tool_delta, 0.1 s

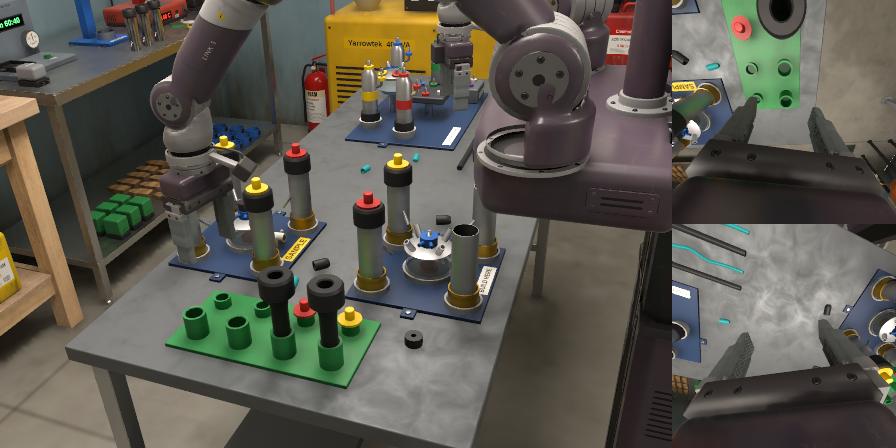R 221 451 1341, 1 100 0, 13 0 -99, 92. L -224 491 853, 0 100 -1, -58 0 -81, 72. Base. Camera 681, -3 48 87, 100 6 0

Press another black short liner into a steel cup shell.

R504503499500500500500 L504499497500500500500 B463501500
